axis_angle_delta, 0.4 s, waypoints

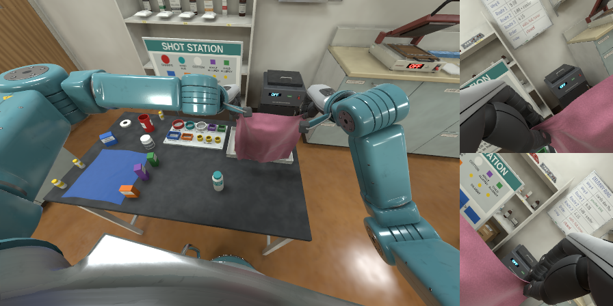R 552 -121 319, 42 0 -91, 89 20 41, 0, tips 14 42 125, 21 51 126, 4 49 125. L 532 85 300, 30 -19 -93, -95 -5 -30, 0, tips 15 -39 125, 22 -50 126, 4 -46 126. Base. Camera 126 17 608, 61 14 -78, 22 -98 0

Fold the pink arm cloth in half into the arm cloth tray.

right position: 0.4 -0.5 -0.6; rotation: 0.53 0.36 -0.77 5.7; thumb: 0.1 1.1 -0.3; index: -0.1 -0.9 -0.3; middle: 0.1 -0.3 -0.2
left position: 0.5 -0.2 0.8; rotation: 0.86 -0.28 0.42 10.1; gripper: 0.0; thumb: 0.1 -1.4 -0.4; index: -0.1 1.0 -0.3; middle: 0.0 0.3 -0.2
base: 0.0 0.0 0.0
